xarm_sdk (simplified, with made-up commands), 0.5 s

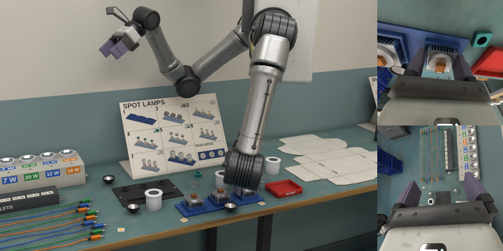R 555 7 493, 63 50 -60, 56 -82 -10, 94. L 84 53 37, 0 0 -100, -87 -48 0, 62. Base. Camera 168 1526 746, 8 -95 -31, -100 -8 1
right.set_servo_cartesian([554.7, 7.4, 492.7, -170.7, -52.5, 26.7])
right.set_gripper_position(850)
left.set_servo_cartesian([83.8, 53.3, 36.7, -179.9, 0.0, -61.0])
left.set_gripper_position(560)
base.move(0.0, 0.0, 0.0)

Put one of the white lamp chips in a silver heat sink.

left.set_servo_cartesian([80.3, 55.7, 56.6, -179.9, 0.0, -60.5])
left.set_gripper_position(573)
